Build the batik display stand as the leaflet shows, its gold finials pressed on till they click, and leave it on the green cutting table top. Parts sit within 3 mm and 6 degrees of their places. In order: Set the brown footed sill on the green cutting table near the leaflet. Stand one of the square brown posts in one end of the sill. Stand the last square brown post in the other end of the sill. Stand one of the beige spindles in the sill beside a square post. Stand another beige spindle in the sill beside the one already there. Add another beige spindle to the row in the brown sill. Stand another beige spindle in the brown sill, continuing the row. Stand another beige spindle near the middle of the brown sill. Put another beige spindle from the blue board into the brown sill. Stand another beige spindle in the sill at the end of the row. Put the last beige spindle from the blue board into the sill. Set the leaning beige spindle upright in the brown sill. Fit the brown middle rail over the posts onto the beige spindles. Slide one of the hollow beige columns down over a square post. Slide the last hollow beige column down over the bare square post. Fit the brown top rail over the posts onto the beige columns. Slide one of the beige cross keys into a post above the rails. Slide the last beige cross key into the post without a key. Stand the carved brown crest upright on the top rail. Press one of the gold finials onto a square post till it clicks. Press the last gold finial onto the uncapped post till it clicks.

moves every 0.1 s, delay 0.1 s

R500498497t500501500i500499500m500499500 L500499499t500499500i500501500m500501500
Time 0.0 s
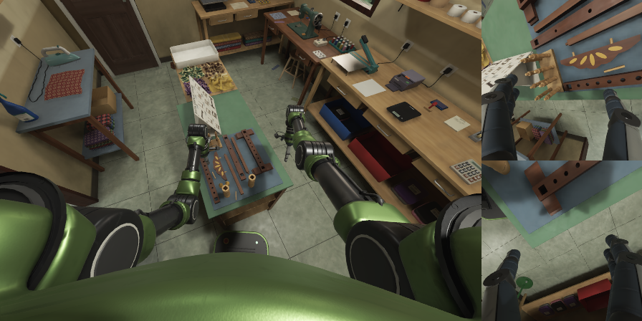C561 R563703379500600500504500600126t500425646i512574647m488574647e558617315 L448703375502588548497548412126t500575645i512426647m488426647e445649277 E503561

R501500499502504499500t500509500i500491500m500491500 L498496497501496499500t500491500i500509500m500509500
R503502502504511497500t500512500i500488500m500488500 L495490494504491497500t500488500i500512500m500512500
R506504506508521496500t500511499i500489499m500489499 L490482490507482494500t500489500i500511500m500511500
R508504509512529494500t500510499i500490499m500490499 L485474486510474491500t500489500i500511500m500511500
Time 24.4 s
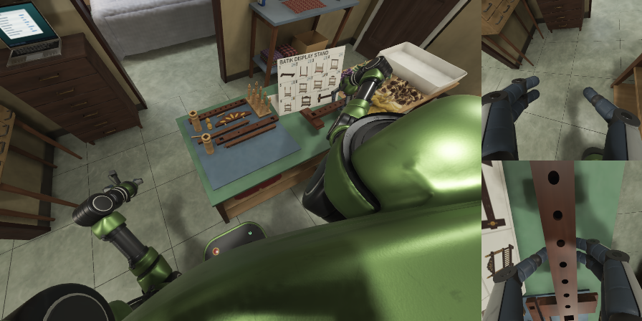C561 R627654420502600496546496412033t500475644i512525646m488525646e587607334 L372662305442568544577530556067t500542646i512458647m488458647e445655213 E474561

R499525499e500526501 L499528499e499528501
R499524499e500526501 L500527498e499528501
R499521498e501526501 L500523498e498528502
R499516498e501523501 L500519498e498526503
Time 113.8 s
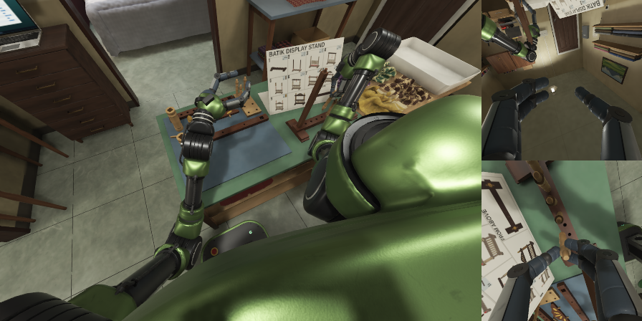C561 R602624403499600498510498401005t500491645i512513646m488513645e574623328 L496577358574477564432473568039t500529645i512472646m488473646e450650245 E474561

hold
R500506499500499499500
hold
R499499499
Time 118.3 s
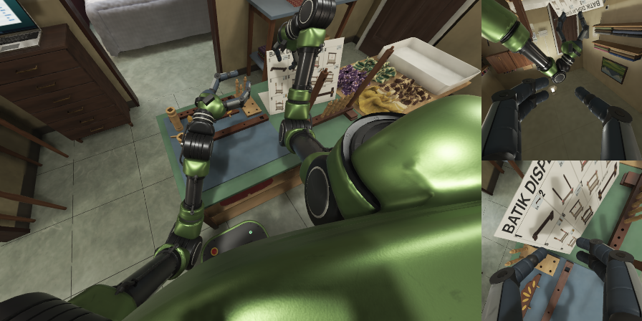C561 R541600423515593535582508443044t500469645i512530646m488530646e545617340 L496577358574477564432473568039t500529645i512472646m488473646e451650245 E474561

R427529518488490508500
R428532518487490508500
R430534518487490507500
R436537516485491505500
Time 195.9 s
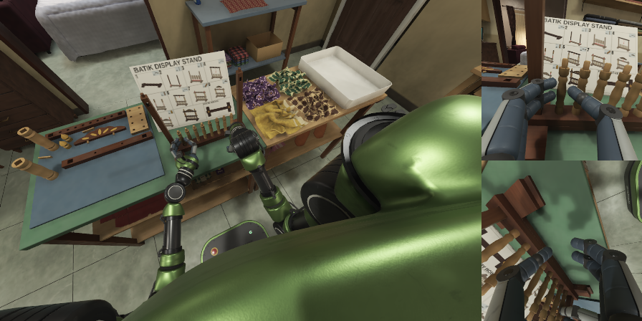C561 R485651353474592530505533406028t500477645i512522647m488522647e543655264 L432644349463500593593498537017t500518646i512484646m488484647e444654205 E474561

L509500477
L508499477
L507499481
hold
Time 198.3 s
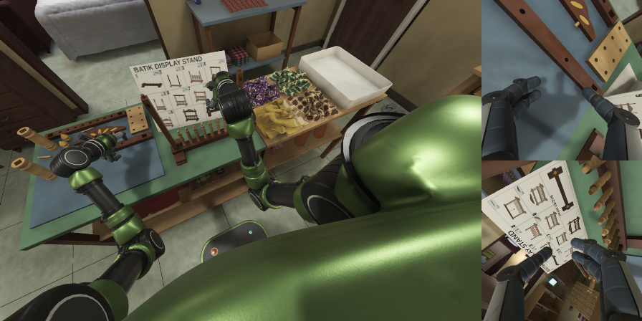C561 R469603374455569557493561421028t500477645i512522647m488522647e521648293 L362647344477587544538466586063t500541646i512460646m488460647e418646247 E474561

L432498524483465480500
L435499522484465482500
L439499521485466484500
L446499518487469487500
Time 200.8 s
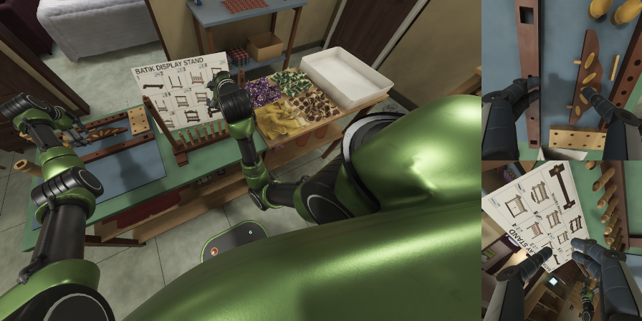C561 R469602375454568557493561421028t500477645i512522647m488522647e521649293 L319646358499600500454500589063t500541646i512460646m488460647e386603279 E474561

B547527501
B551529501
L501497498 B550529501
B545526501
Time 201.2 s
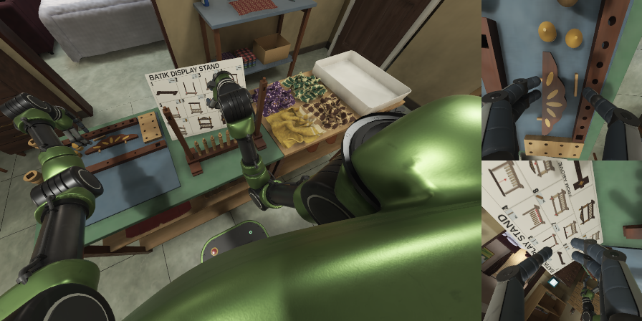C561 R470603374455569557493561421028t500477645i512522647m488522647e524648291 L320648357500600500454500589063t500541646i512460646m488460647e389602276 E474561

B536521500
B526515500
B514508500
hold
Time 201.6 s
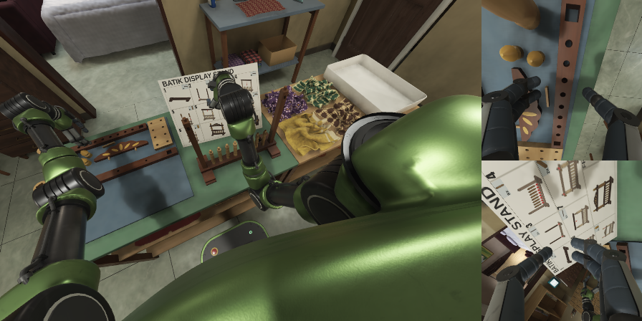C562 R470603373455569557493561421028t500477645i512522647m488522647e524648291 L321648356500600500454501589063t500541646i512460646m488460647e389603277 E474561

hold
hold
hold
hold
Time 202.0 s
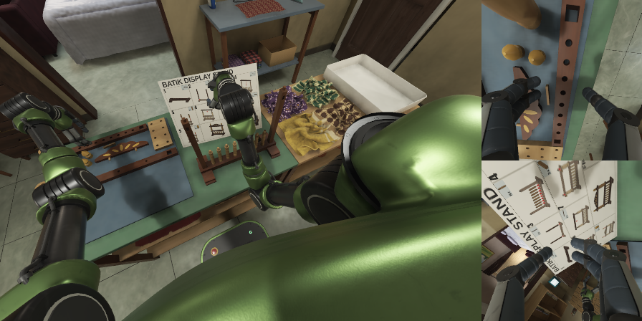C561 R470602374455568557493561421028t500477645i512522647m488522647e521648293 L320646357500600500454500589063t500541646i512460646m488460647e386603278 E474561

hold
hold
hold
hold
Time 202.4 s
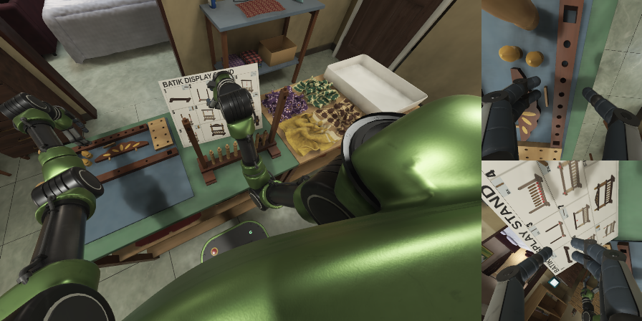C561 R470602374455569557493561421028t500477645i512522647m488522647e522648293 L320647357500600500454500589063t500541646i512460646m488460647e387602278 E474561

hold
hold
L500504502
L500508503
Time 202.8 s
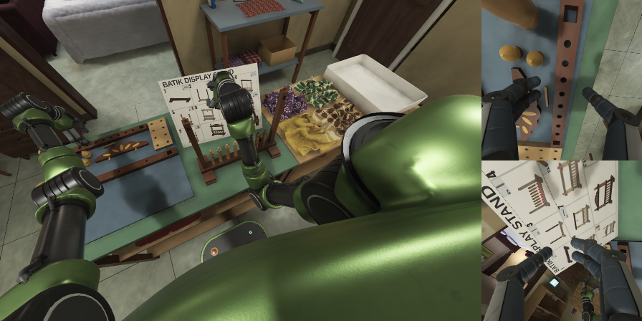C561 R470602374455569557493561421028t500477645i512522647m488522647e521648293 L320647357500600500454500589063t500541646i512460646m488460647e386603278 E474561

L501508503
L501504502
hold
hold
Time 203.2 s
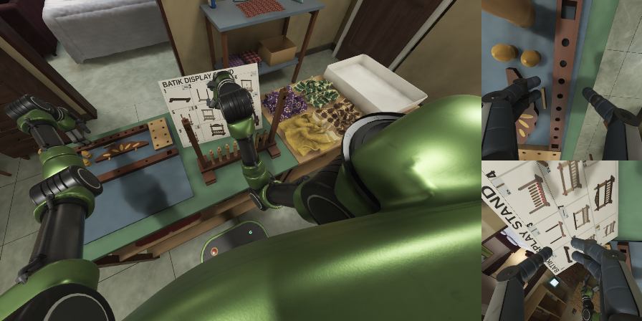C561 R470602374455569557493561421028t500477645i512522647m488522647e521648293 L320650358500600500454500589063t500541646i512460646m488460647e386601279 E474561

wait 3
L501504499t500495500i500505500m500505500
L501510499
L501517498501501500500t500495500i500505500m500505500
L501520498t500495500i500505500m500505500
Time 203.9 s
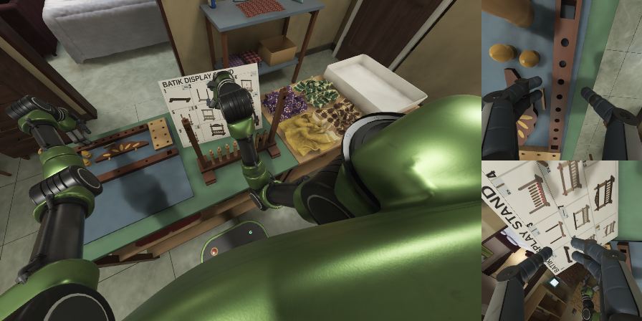C561 R470602374455569557493561421028t500477645i512522647m488522647e521648293 L319651358500600500454500589057t500538646i512463646m488464647e386601279 E474561

L501521498t500495500i500505500m500505500
L501519499t500495500i500505500m500505500
L501515499t500495500i500505500m500505500
L501510499t500495500i500505500m500505500
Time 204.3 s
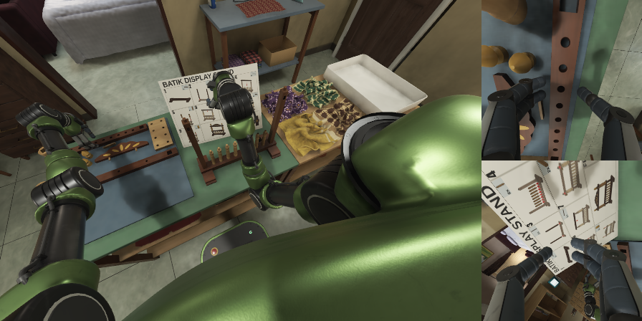C561 R470602374455569557493561421028t500477645i512522647m488522647e521648293 L319658358500600500455500589046t500532646i512469646m488469647e386602278 E474561

L501505499t500495500i500505500m500505500
Lt500495500i500505500m500505500
Lt500495500i500505500m500505500
Lt500495500i500499500m500501500
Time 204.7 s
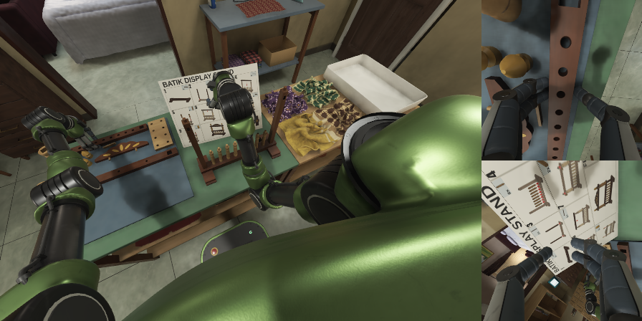C561 R470602374455569557493561421028t500477645i512522647m488522647e521648293 L319661358500600500455500589035t500526646i512474647m488474647e386602278 E474561

Lt500493498i500505499m500506499
Lt500480492i500516495m500516495
Lt500469484i500526490m500527489
Lt500467483i500528489m500529488
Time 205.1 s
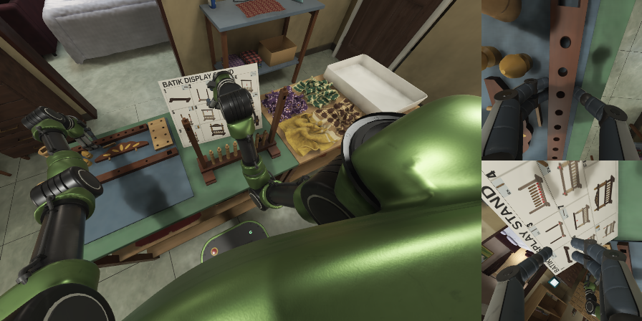C561 R470602374455569557493561421028t500477645i512522647m488522647e521648293 L319661358500600500455500589030t500523645i512475646m488475647e386602278 E474561

Lt500468483i500529488m500530487
hold
Lt500469484
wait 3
R507494504498503507500 L502487499
R514489509495506514500 L504476501499503500500
R523481516491511524500 L513461507498512500500
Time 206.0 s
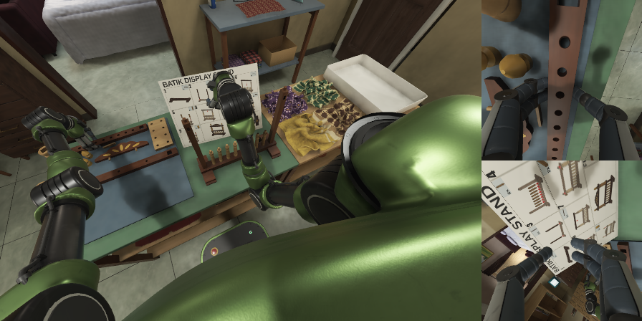C561 R470602374454568557492560421028t500477645i512522647m488522647e522648293 L319661358500600500455500589029t500521644i512475646m488475647e386602278 E474561

R529476520487513531500 L526451515497522499500
R534471523486515536500 L541447522497531499500
R536470524485516538500 L553447526497536499500
R538469523486516539500 L562451528498539499500
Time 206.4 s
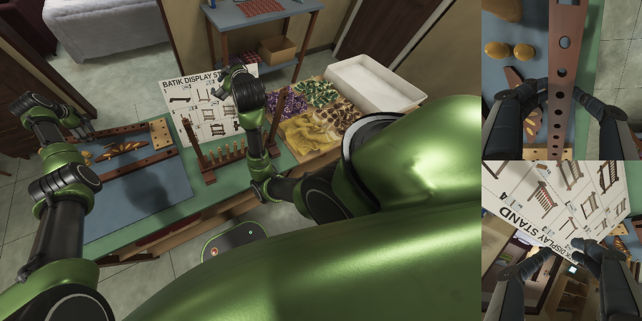C561 R477595380442559555465543417028t500477645i512522647m488522647e523646300 L325647362500600498473502596029t500522644i512475646m488475647e387599281 E474561

R538469521486516539500 L566453529499540499500
R539469519487516539500 L568455529499540499500
R539468517488516540500 L569456528500539499500
R540469516488516540500 L569457527500539499500
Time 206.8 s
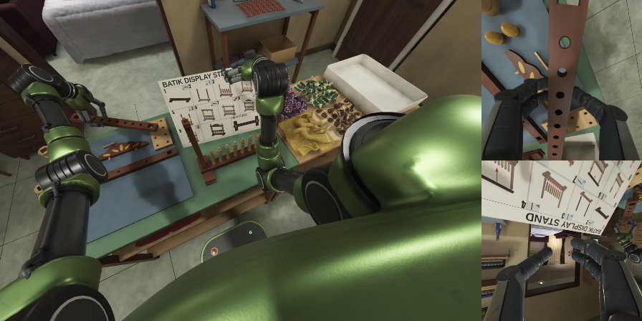C561 R489585388430540559439508421028t500477645i512522647m488522647e528643309 L345632372499600496517504598029t500522644i512475646m488475647e392594288 E474561

R541469514489515541500 L569458527500538499500
R542469512489514541500 L570458527500539499500
R543469510489514541500 L570459527502539500500
R545468509489514541500 L567460526505541502500
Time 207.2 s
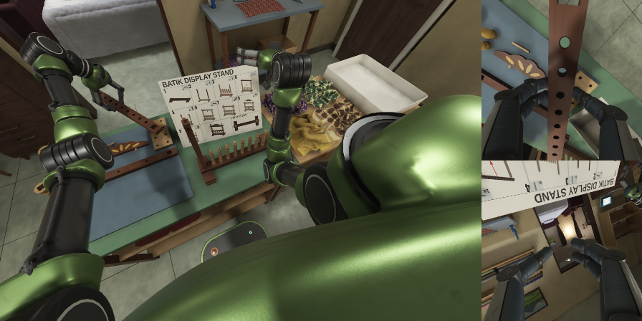C561 R501575393428516567432468434028t500477645i512522647m488522647e535641314 L367619381497600496557505582029t500522644i512475646m488475647e399585296 E474561

R547468508489514541500 L563463526507542505500
R548467506489513541500 L555467525510542508500
R549467504489513541500 L548471525512541510500
R551467502490513541500 L540476523513541512500
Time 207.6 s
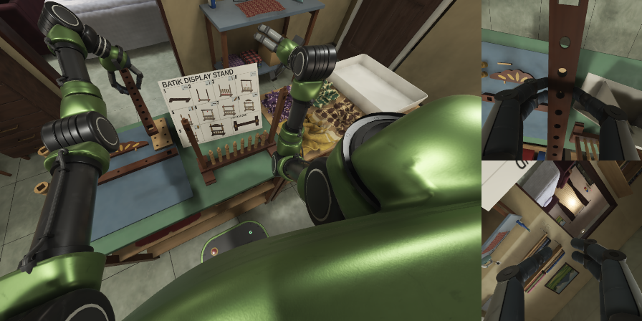C561 R516564397437493577447431450028t500477645i512522647m488522647e543638319 L387607391492600505588504548029t500522644i512475646m488475647e408574302 E474561

R551466501492514541500 L534479522514540514500
R552466500494514542500 L529483519513540515500
R552466499495514542500 L526485518513540516500
R552467497497513543500 L524486517512540516500
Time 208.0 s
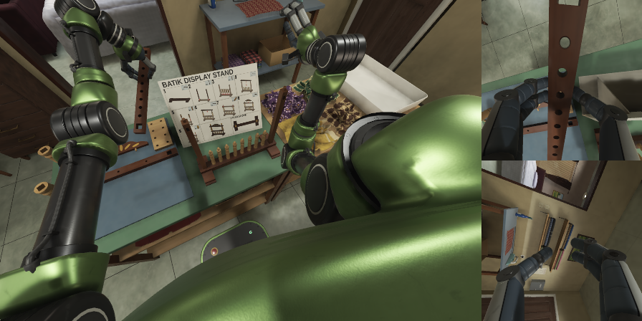C562 R533553398456477587478409465028t500477645i512522647m488522647e551633324 L399600400484595526599515505029t500522644i512475646m488475647e415570305 E474561

R552467496499513543500 L521487516512540517500
R551468494501513543500 L520487515511540517500
R551468493502513543500 L518487514511540518500
R551468491504513543500 L518487512510540518500
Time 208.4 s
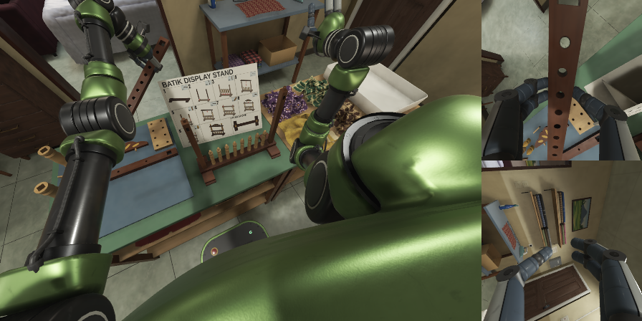C562 R551542398484465592519407468028t500477645i512522647m488522647e560630327 L406596407483587546587535466029t500522644i512475646m488475647e420568307 E474561

R551469490505512543500 L516487510510540519500
R551470488507512542500 L515487508508540519500
R551471487508512542500 L515487506507540519500
R550471486509512542500 L515487504505541519500
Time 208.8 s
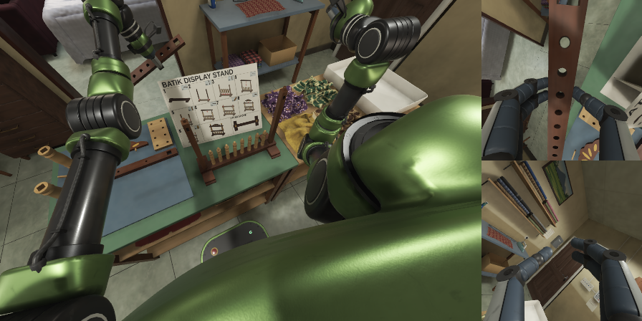C562 R569532396515461591555427459028t500477645i512522647m488522647e567626328 L412592412490578561555556438029t500522644i512475646m488475647e424567308 E474561

R548472486510511540500 L514488501504541520500
R540476488510509534500 L515487499503541520500t500469485i500529488m500531487
R531482490508507526500 L514487496502541520500
R519489493505504516500 L514487494501541520500
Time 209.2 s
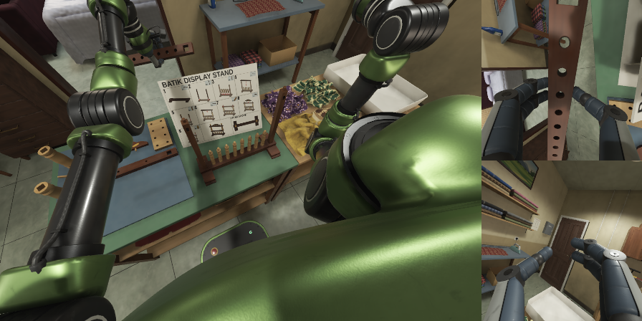C562 R585524392543466584575461446028t500477645i512522647m488522647e573621331 L417588414503574567509566426029t500522644i512475646m488476647e427564309 E474561

R509494495503502508500 L514489491499540520500
L515491489497540521500
L516492488495539522500
L516493486493539522500
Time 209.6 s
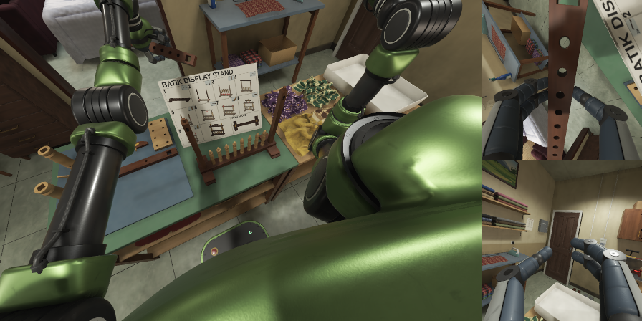C562 R590521391551469581577475442028t500477645i512522647m488522647e574619331 L422584412516577562461563432029t500522644i512475646m488476647e430562309 E474561

L517493484492538523500
L518494481490538522500
L520496479488537522500
L523496478486537522500
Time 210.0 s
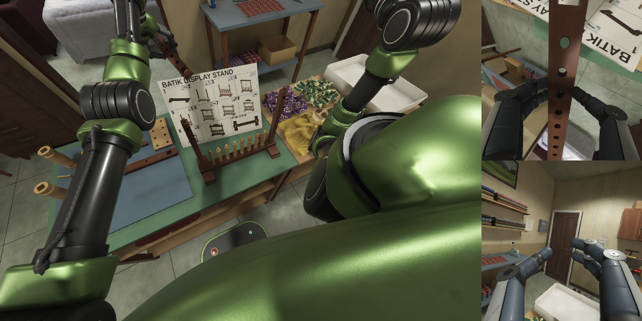C562 R590521391551469581577475442028t500477645i512522647m488522647e574619331 L427583408520586546422543454029t500522644i512475646m488476647e436560310 E474561

L527497477484537521500
L533497476483537520500
L540497475482538517500
L551496475483539514500
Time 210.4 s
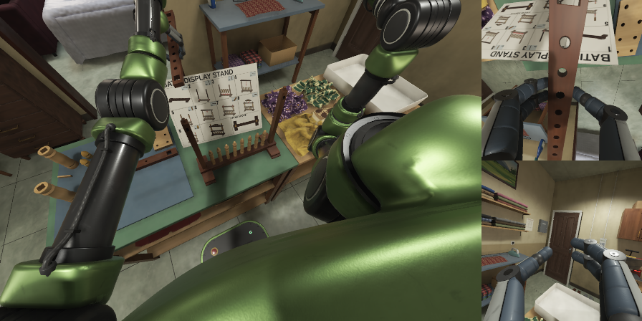C562 R590521391551469581577475442028t500477645i512522647m488522647e574619331 L436582401513596523402516486029t500522644i512475646m488476647e444559310 E474561

L561495475485540511500
L571495475489540508500
L577494475493540504500
L579494475497541501500
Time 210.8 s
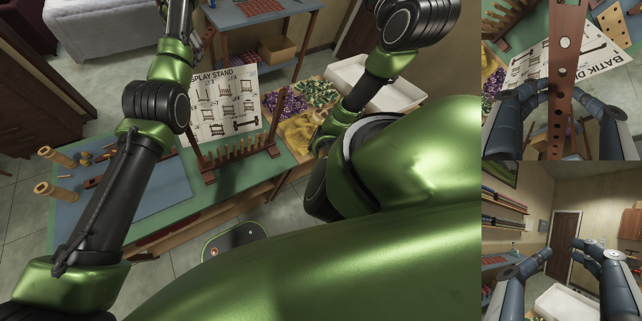C562 R590521391551469581577475442028t500477645i512522647m488522647e574619331 L454581393504600501404504528029t500522644i512475646m488476647e457561309 E474561

L579492474499541500500
L578492473500542499500
L575491473500541499500
L564492477500536499500
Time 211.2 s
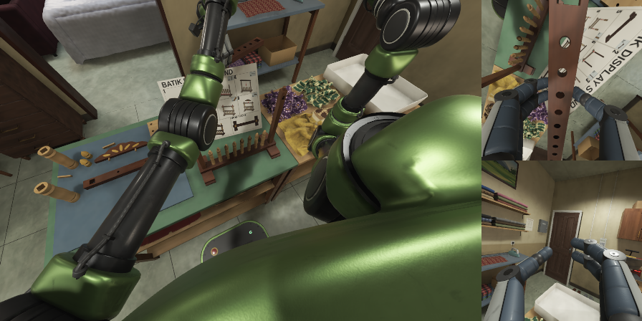C562 R590521391551469581577475442028t500477645i512522647m488522647e574619331 L480579386502600497427504568029t500522644i512475646m488476647e470570305 E474561

L550493481500528499500t500470486m500531486
L530495488500517499500
L514497493
hold
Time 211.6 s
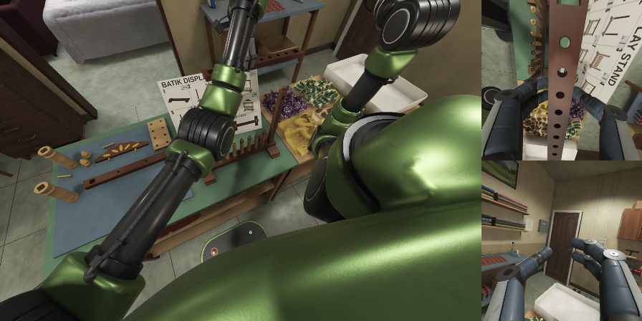C561 R590521391551469581577475442028t500477645i512522647m488522647e573619332 L498577380501600496455504589029t500522644i512475646m488476647e479573302 E474561

L500499498501501499500
hold
hold
hold
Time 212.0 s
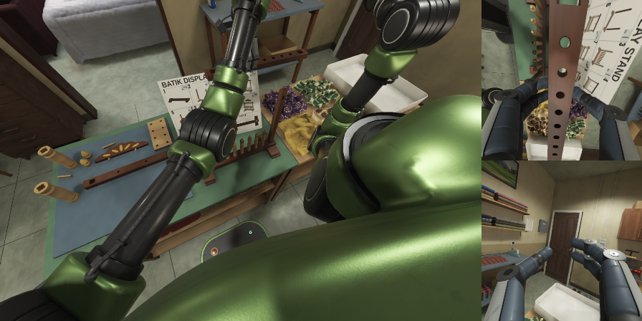C561 R590521391551469581577475442028t500477645i512522647m488522647e573619332 L500577379501600496458504590029t500522644i512475646m488476647e479573302 E474561

L499498498
hold
R498498497 L497498498
hold
R498498497 L497499497
